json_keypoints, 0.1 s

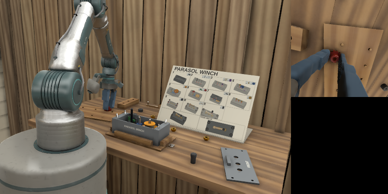R 466 328 28, -12 -2 -99, -97 -22 12, 29. Base. Camera -350 -740 465, 70 67 -27, 70 -72 4
{"arm": {"points": [479.9, 330.6, 147.0, 489.7, 333.2, 25.0, 442.2, 322.4, 30.8]}, "base": [0.0, 0.0, 0.000]}

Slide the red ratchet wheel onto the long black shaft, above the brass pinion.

{"arm": {"points": [479.8, 330.3, 146.4, 483.3, 331.4, 25.1, 448.4, 323.5, 29.4]}, "base": [0.1, -0.1, 0.000]}
